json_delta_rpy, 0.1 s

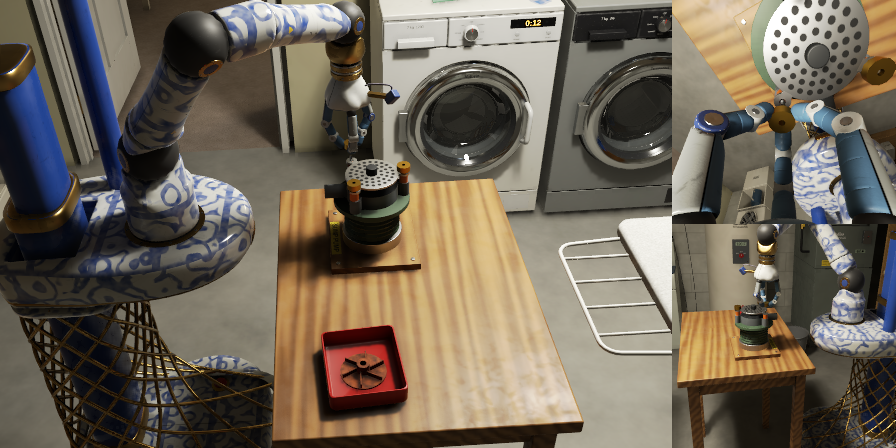R 438 78 1013, 1 0 -100, -79 -61 0, 20, tips 0 -20 146, 15 8 146, -15 8 146. Base. Camera 410 -1197 1784, -1 80 -61, 100 -3 -4

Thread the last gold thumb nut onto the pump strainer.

{"arm": {"position": {"x": 0.0, "y": 0.0, "z": -2.5}, "grip": 0.04}}
